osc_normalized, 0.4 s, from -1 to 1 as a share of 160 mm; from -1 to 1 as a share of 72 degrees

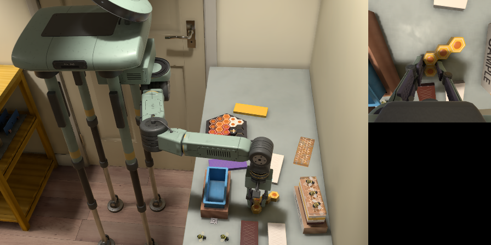R 617 -455 33, 0 0 -100, 99 -17 0, 31. Base. Camera 506 -1365 1242, -9 73 -68, 100 7 -6

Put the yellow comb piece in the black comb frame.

[0.000, 0.001, 0.015, 0.000, 0.000, 0.000, 0.59, 0.000, 0.000, 0.000]
